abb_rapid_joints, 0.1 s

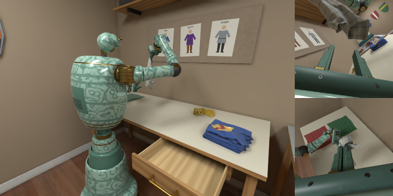R joints 96 34 -42 101 126 -101 30, 496 -72 1312, 34 72 -60, 93 -37 8, 1. L joints 38 1 9 65 149 -118 -101, 536 103 1035, 0 -92 38, -51 -33 -79, 43. Torso joints 331. Base. Camera -503 -886 1320, 72 63 -29, 65 -76 -1
T_ROB_R: MoveAbsJ [96.1,33.7,-42.4,101.2,126.2,-100.5,30.1], vmax, fine, tool0;
T_ROB_R: g_MoveTo 1.1;
T_ROB_L: MoveAbsJ [37.8,1.1,9.3,65.1,149.5,-118.1,-100.9], vmax, fine, tool0;
T_ROB_L: g_MoveTo 42.9;
Set_torso [331.4];
Set_base [0.0,0.0,0.0];

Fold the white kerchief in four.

T_ROB_R: MoveAbsJ [94.7,32.5,-40.4,100.5,126.6,-102.8,24.9], vmax, fine, tool0;
T_ROB_R: g_MoveTo 0.3;
T_ROB_L: MoveAbsJ [37.6,1.9,8.5,66.3,149.0,-117.1,-98.3], vmax, fine, tool0;
Set_base [0.2,0.1,0.0];
